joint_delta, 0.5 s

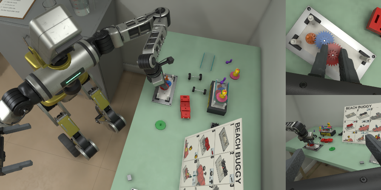R joints -3 68 57 122 -41 67 -23, 308 -276 311, 48 87 -7, 87 -48 4, 110. L joints 108 70 -97 135 -102 103 114, 360 314 44, 26 34 -90, 79 -61 0, 21. Torso joints 229. Base. Camera 718 -197 961, -37 37 -85, 72 69 -1

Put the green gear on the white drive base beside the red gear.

L539477545474560535459503
